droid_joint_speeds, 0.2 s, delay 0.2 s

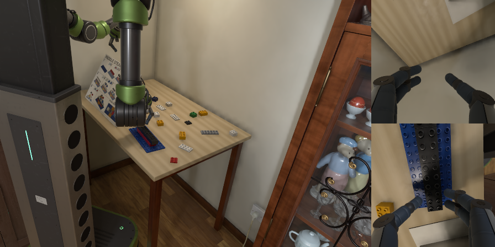R joints -28 -22 115 -36 -81 -108, 338 -153 58, -3 3 -100, -74 67 4, 40, tips 0 -29 145, 12 28 147, -12 28 146. L joints -7 49 57 -38 -103 -63, 782 206 280, 37 1 -93, -35 93 -13, 44, tips 0 31 145, 12 -30 147, -12 -30 147. Torso joints 703. Base. Camera -706 -623 698, 85 20 -48, 28 -95 11

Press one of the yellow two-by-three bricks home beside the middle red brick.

[0.75, 0.31, -0.11, 0.28, 0.34, -0.65, 0.54, 0.000, 0.000, 0.000, 0.000, 0.000, 0.000, 0.000, 0.000, 0.000, 0.00, 0.00, -0.01, 0.00, 0.00, 0.00, 0.65, 0.000, 0.000, 0.000, 0.000, 0.000, 0.000, 0.000, 0.000, 0.000, 0.000, 0.000, 0.000, 0.00]
